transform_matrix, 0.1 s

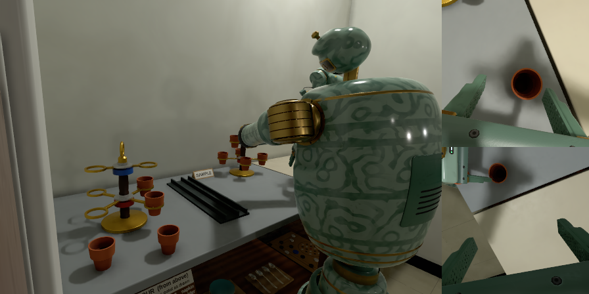R 453 -298 317, 1 0 -100, 100 0 1, 110. L 413 -179 121, 48 -22 -85, -40 -92 1, 78. Base. Camera -361 701 408, 85 -49 -20, -49 -87 4
right matrix: -0.002 1.000 0.009 0.453 1.000 0.002 -0.001 -0.298 -0.001 0.009 -1.000 0.317; gripper: 0.110
left matrix: 0.780 -0.401 0.481 0.413 -0.334 -0.916 -0.221 -0.179 0.529 0.012 -0.848 0.121; gripper: 0.078
base: 0.000 0.000 0.000

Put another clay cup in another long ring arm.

left matrix: 0.689 -0.550 0.472 0.418 -0.438 -0.835 -0.334 -0.210 0.578 0.024 -0.816 0.107
